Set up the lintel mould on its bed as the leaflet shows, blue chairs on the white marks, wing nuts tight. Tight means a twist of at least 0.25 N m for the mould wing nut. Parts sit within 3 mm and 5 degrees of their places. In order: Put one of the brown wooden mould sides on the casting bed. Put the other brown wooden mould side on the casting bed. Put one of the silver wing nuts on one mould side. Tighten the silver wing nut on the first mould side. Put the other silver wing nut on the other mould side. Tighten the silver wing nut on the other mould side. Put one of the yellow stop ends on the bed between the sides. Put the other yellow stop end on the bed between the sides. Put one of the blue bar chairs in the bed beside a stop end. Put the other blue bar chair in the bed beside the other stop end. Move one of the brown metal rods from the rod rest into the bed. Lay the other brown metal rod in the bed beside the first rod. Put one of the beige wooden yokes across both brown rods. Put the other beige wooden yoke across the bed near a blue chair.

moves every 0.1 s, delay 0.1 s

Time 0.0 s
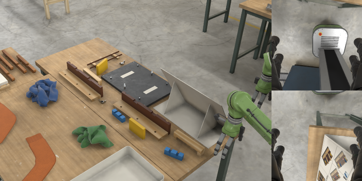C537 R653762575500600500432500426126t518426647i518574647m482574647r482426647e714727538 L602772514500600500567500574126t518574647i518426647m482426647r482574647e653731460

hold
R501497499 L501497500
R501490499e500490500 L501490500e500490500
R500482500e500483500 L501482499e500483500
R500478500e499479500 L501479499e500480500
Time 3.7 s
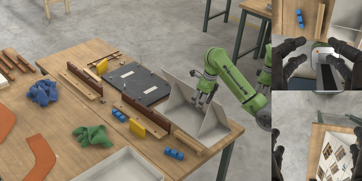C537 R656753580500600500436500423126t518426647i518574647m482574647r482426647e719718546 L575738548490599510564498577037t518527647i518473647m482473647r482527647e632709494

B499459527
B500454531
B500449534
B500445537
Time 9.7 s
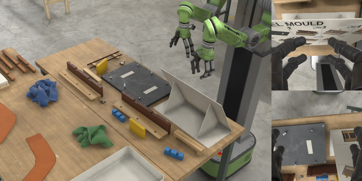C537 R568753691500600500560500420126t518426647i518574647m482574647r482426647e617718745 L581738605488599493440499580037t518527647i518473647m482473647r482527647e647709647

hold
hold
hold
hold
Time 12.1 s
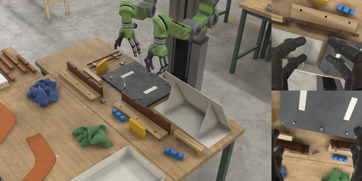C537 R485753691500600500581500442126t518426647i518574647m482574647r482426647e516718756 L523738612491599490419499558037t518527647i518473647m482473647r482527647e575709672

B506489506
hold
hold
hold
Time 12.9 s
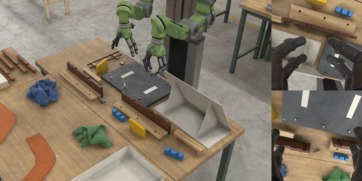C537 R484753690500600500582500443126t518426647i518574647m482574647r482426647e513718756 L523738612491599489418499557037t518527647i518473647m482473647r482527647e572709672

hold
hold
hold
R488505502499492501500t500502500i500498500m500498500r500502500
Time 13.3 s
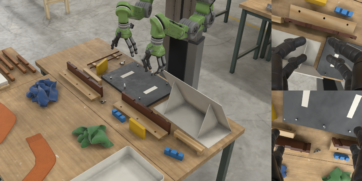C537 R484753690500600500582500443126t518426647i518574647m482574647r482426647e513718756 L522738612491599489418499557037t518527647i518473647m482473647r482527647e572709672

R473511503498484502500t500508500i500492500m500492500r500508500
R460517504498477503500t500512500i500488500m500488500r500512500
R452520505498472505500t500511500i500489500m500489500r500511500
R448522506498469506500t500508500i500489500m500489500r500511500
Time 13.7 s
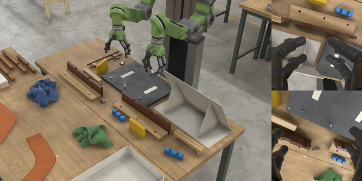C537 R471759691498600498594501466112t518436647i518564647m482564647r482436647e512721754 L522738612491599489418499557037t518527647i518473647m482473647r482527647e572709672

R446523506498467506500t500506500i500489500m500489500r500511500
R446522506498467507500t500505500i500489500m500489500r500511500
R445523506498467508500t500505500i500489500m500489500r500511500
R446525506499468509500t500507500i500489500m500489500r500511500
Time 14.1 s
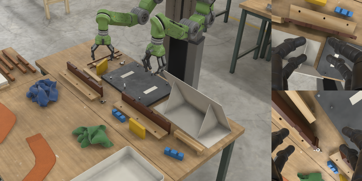C537 R445770693492599492598510519089t518445647i518550647m482550647r482450647e505727749 L522738612491599489418499557037t518527647i518473647m482473647r482527647e572709672

R447527506500469509500t500508500i500489500m500489500r500511500
R452530506500471508500t500509500i500489500m500489500r500511500
R459532505500475507500t500509500i500488500m500488500r500512500
R473530504500484506500t500509500i500488500m500488500r500512500
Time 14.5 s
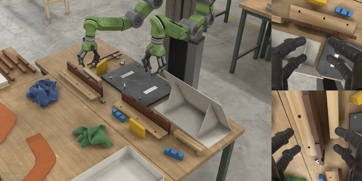C537 R424783695487598488580518557066t518455647i518537647m482537647r482463647e497730745 L522738612491599489418499557037t518527647i518473647m482473647r482527647e572709672

R486526502500491504500t500508500i500489500m500489500r500511500
R496516501t500511500i500494500m500494500r500506500
R500505501499499502500t500512499i500496499m500496499r500504499
Rt500502499i500497499m500497499r500503499
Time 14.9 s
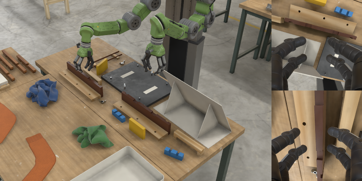C537 R420790696485598487575520563043t518468647i518527647m482527647r482473647e495732745 L522738612491599489418499557037t518527647i518473647m482473647r482527647e572709673

Rt500507498i500486496m500486496r500514496
Rt500502500i500499500m500499500r500501500e498508498
Rt500504501i500502501e499509499 Le499499499
Rt500500501i500503501m500503501r500497501
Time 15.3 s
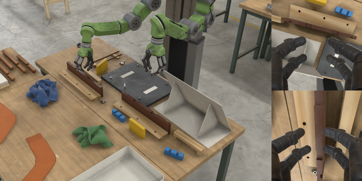C537 R420790696484598486575521563032t518472646i518520645m482520645r482480645e496733745 L522738612491599489418499557037t518527647i518473647m482473647r482527647e572709672

Rt500510498i500486496m500486496r500514496
R501504499t500502500i500502500m500502500r500498500
R502515498m500505501r500495501
R502525498501500500500
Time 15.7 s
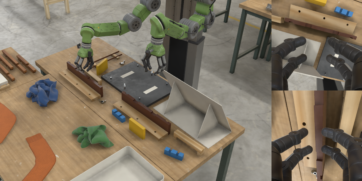C537 R420793695484598486575521563029t518476646i518521646m482521645r482479645e496735745 L522737612491599489418499557037t518527647i518473647m482473647r482527647e572709673

R501530500
R500528500
R501521501
R501513501
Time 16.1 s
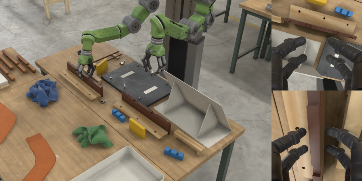C537 R420805695485598487575520563035t518475647i518525646m482525646r482475646e495738744 L522738612491599489418499557037t518527647i518473647m482473647r482527647e572709673

R501505501
hold
hold
hold
hold
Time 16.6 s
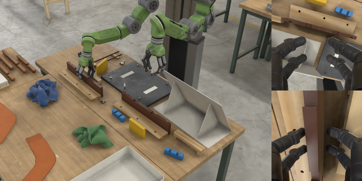C537 R420806695484598487575520563035t518475647i518525646m482525646r482475646e495738744 L522738612491599489418499557037t518527647i518473647m482473647r482527647e572709673

hold
R502499501
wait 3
Rt500506500i500495500m500495500r500505500
Rt500511500i500490500m500489500r500511500
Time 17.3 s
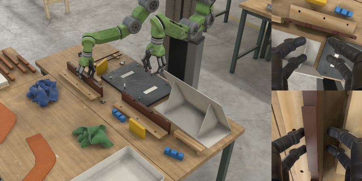C537 R420806695484598487575520563035t518475647i518525646m482525646r482475646e495738744 L522738612491599489418499557037t518527647i518473647m482473647r482527647e572709673

Rt500512500i500489500m500488500r500512500
Rt500503499i500495499m500495499r500505499
Rt500509495i500487494m500487494r500513494
Rt500517491i500477488m500477488r500524487
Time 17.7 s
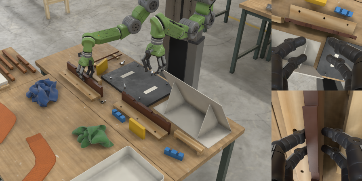C537 R420806695484598487575520563016t518483646i518515645m482515646r482484646e495738744 L522738612491599489418499557037t518527647i518473647m482473647r482527647e572709673

Rt500522489i500472485m500472485r500530484
hold
R502490500i500474487r500528485
R503476499
R512464492
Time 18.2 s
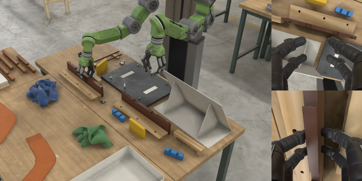C537 R421805695485598488575520563012t518485645i518514644m482514645r482485645e496738745 L522738612491599489418499557037t518527647i518473647m482473647r482527647e572709673

R527459483
R540462475
R546467470
R551473470
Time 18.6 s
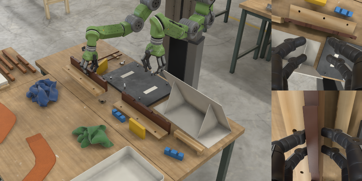C537 R433790687484598487575520563012t518485645i518514644m482514645r482485645e502735746 L522738612491599489418499557037t518527647i518473647m482473647r482527647e572709673

R554476473
R557480480
R560483487
R562487496
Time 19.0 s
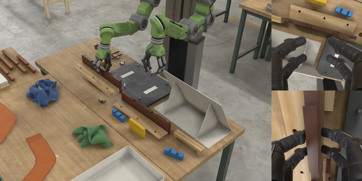C537 R452782678484598488575520563012t518485645i518514644m482514645r482485645e507734747 L522738612491599489418499557037t518527647i518473647m482473647r482527647e572709673

R563491505
R562497512
R561502516
R552509515
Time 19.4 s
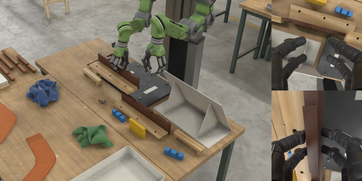C537 R481779679484598487575521563012t518485645i518514644m482514645r482485645e514734761 L522738612491599489418499557037t518527647i518473647m482473647r482527647e572709673

R539517512
R524520507
R512516503
R504509501e500499504
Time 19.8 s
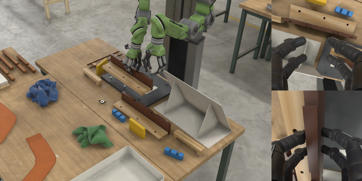C537 R496787683484598488575520563012t518486645i518514644m482514645r482485645e514737767 L522738612491599489418499557037t518527647i518473647m482473647r482527647e572709672

hold
hold
hold
hold
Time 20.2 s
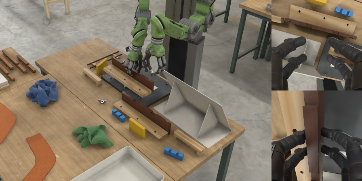C537 R496789683485598487575520563012t518486645i518514644m482514645r482485645e514736768 L522738612491599489418499557037t518527647i518473647m482473647r482527647e572709673

R503503498
R504507496500499501500
R503505497
hold
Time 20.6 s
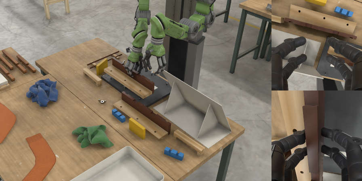C537 R497791682484598488574520564012t518485645i518514644m482514645r482485645e514737766 L522738612491599489418499557037t518527647i518473647m482473647r482527647e572709673

hold
hold
hold
R500501501
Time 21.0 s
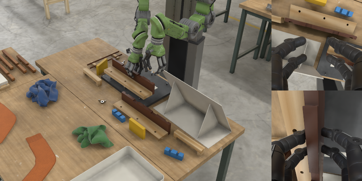C537 R497792682484598488574520564012t518486645i518514644m482514645r482485645e514737767 L522738612491599489418499557037t518527647i518473647m482473647r482527647e572709673

R500504501499501501500
R500505501
R501503501
Rt500519491i500473486
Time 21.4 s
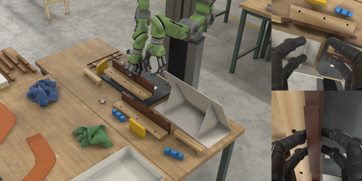C537 R497794682484598487575521563012t518486645i518514645m482514645r482486645e514737767 L522738612491599489418499557037t518527647i518473647m482473647r482527647e572709673

hold
hold
R500493501
R500487501
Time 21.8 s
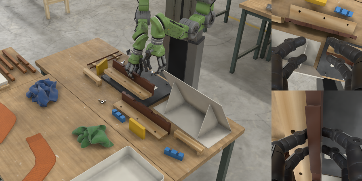C537 R497794682483598487575521563012t518486645i518514645m482514645r482486644e514737767 L522738612491599489418499557037t518527647i518473647m482473647r482527647e572709673

R500489500
R501494500
hold
hold
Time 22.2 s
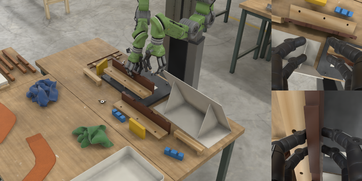C537 R497791682484598487575521563012t518486645i518514645m482514645r482486645e514737767 L522738612491599489418499557037t518527647i518473647m482473647r482527647e572709673

R500499501502500499500
R500500500503500498500i500472484r500527486
hold
R501498501501500500500
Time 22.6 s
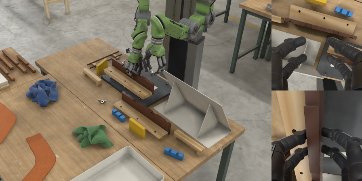C537 R497792682486599490575517564012t518486645i518514644m482514645r482486645e514737765 L522738612491599489418499557037t518527647i518473647m482473647r482527647e572709673

hold
hold
R501502501499500500500
R500505501498500501500
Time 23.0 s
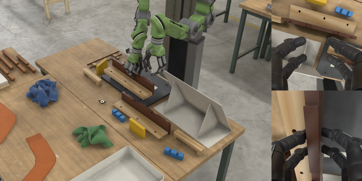C537 R497792682486599491575517564012t518486645i518514644m482514645r482486645e514737764 L522738612491599489418499557037t518527647i518473647m482473647r482527647e572709673

R500505501
R500503501
R500502501
hold
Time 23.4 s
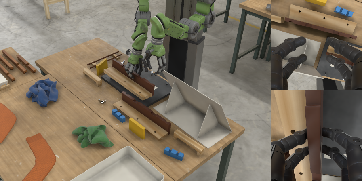C537 R497794682485598489575518564012t518486645i518514644m482514645r482486644e514737766 L522738612491599489418499557037t518527647i518473647m482473647r482527647e572709673

hold
R500494500
R500489501
R500490501
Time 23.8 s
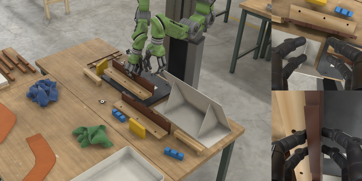C537 R497792682485598489575518564012t518486645i518514644m482514645r482486645e514737765 L522738612491599489418499557037t518527647i518473647m482473647r482527647e572709672

hold
hold
R502497501500500500500
R501497501
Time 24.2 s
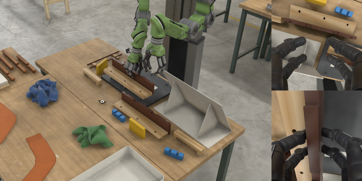C537 R497791682486598489575518564012t518486645i518514644m482514645r482486645e514737765 L522737612491599489418499557037t518527647i518473647m482473647r482527647e572709673

hold
hold
hold
R501503501
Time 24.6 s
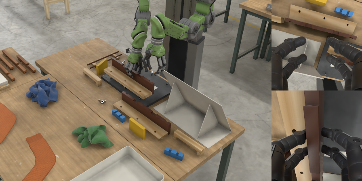C537 R496791682486598490575517564012t518486645i518514644m482514645r482486645e514737765 L522738612491599489418499557037t518527647i518473647m482473647r482527647e572709673

R501507501
R501506501
R500503501
R500502501
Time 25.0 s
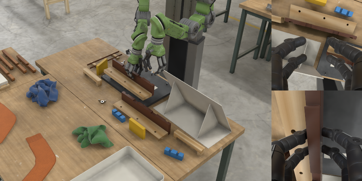C537 R497794682486598489575518564012t518486645i518514644m482514645r482486645e514737765 L522738612491599489418499557037t518527647i518473647m482473647r482527647e572709673

hold
Rr500526487
hold
R499499501
R498495502
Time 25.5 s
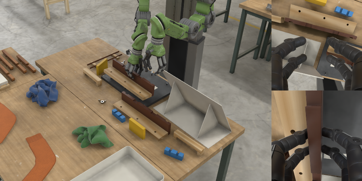C537 R497794682485598489575518564012t518486645i518514644m482514645r482486645e514737765 L522738612491599489418499557037t518527647i518473647m482473647r482527647e572709672

R497491504
R498491504
hold
hold
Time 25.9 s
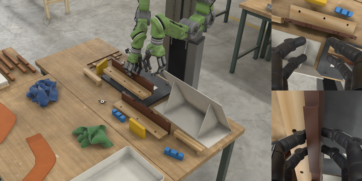C537 R496792683486598489575518564012t518486645i518514644m482514645r482486645e514737766 L522738612491599489418499557037t518527647i518473647m482473647r482527647e572709673

hold
R501502500
R501507501
R501513501499499501500
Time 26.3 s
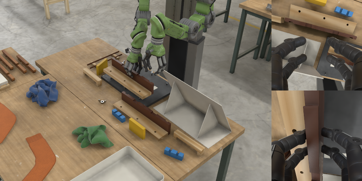C537 R496792683486598490575517564012t518486645i518514644m482514645r482486645e514737766 L522738612491599489418499557037t518527647i518473647m482473647r482527647e572709673

R500517501
R501518501
R501516501
R501509501
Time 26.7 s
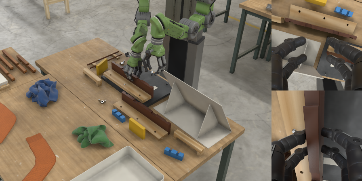C537 R496801683486598489574518564012t518486645i518514644m482514645r482486645e514739767 L522738612491599489418499557037t518527647i518473647m482473647r482527647e572709673

hold
hold
hold
R500501501500500500500t500510496i500485494m500486494r500515494 L515499496500496500500
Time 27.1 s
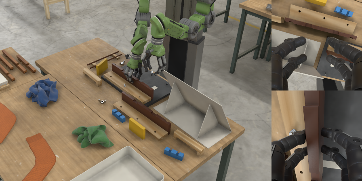C537 R496802683486598489574518564012t518486645i518514644m482514645r482485645e514739767 L522738612491599489418499557037t518527647i518473647m482473647r482527647e572709673

R500500501t500499500i500499500m500499500r500501500 L532499490500491500500
Ri500501500m500501500r500499500 L547500484499487500500
Rt500498500i500501500m500501500r500499500 L557500480499484499500
Rt500498500i500501500m500501500r500498500 L561499479499482499500
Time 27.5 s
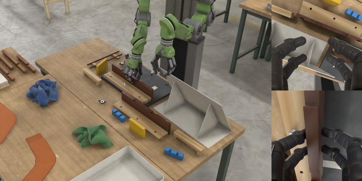C537 R496802683486598489574518564016t518483646i518516645m482516645r482483646e514739767 L540738606493599487409499542037t518527647i518473647m482473647r482527647e579710673

R500500501t500498500i500502500m500502500r500498500 L562499479499482499500
R500499501t500492500i500510501m500509501r500491500 L563500479499482499500
R500496501t500492500i500512501m500511501 L563499479499481500500
R501483501t500493501i500508501m500508501r500493501 L563499479498481500500
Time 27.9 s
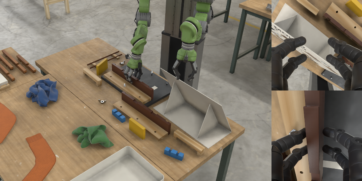C537 R496802683486598489574518564026t518478646i518521645m482520646r482479646e514739767 L563738597496599485402499520037t518527647i518473647m482473647r482527647e585710673

R501469499500498500500r500496501 L563499479498482499500
R503462490502487501500i500501501 L563499479498482499500
R506463480505473503500m500501500 L563499479498482500500e517505481
R509476470507460504500e498493481 L561499479498483500500e518503481
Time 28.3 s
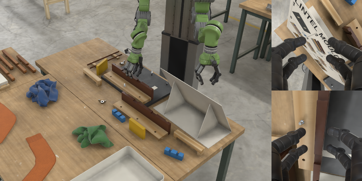C537 R496789680486598488565518574037t518473647i518527646m482526646r482473647e514737765 L590737588499598482400498493037t518527647i518473647m482473647r482527647e592711668

R510491463508452504500e497491461 L558499479497484500500
R510500460508449504500 L548499483497486500500
R510502460507447504500 L536499488498489500500
R510504462506447504500 L519499495
